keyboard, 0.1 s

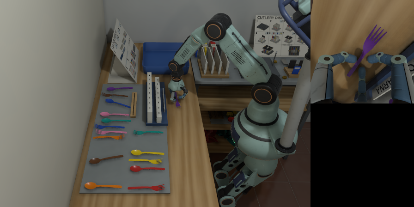R 148 1111 1351, 5 100 1, -100 5 -7, 28, tips 0 -23 132, 19 11 132, -19 10 132. Base. Camera 1973, 1 65 76, 100 -2 0

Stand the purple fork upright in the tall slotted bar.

> f3
